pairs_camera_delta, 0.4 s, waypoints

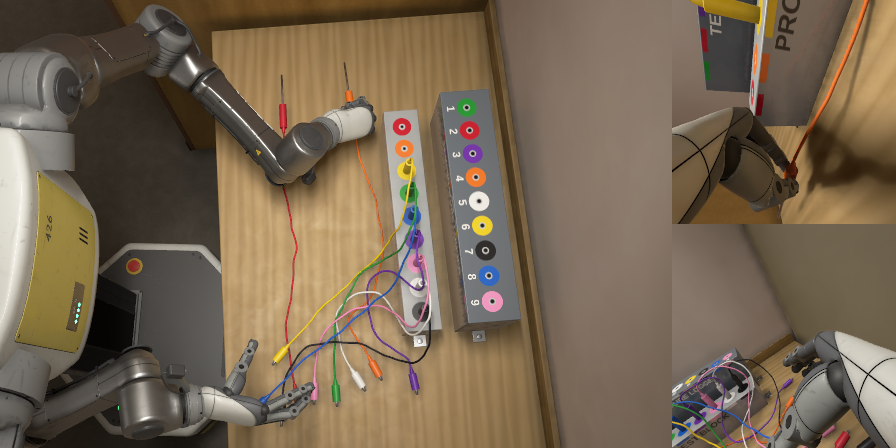R -97 245 1225, 56 -52 65, 76 63 -16, 104, tips 9 -10 133, 25 112 135, 7 113 135, -11 113 131. L 33 -241 1514, -6 -50 86, -99 10 -1, 2, tips 16 -37 134, 18 -63 137, 7 -47 72, -11 -45 63. Base. Camera 1460, -1 -24 -97

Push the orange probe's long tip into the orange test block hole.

R: position x=+0 y=+0 z=+0 rotation rx=+0.0 ry=-0.1 rz=+0.0 index index_x=+0 index_y=+0 index_z=+0 middle middle_x=+0 middle_y=+0 middle_z=+0 ring ring_x=+0 ring_y=+0 ring_z=+0 | L: position x=-5 y=-10 z=-67 rotation rx=-13.8 ry=+4.9 rz=-6.6 grip=-2 thumb thumb_x=+2 thumb_y=-20 thumb_z=-7 index index_x=+3 index_y=+21 index_z=-9 middle middle_x=+0 middle_y=-1 middle_z=-4 ring ring_x=+0 ring_y=-1 ring_z=-3 | base forward=+0 left=+0 turn_left=+0.0
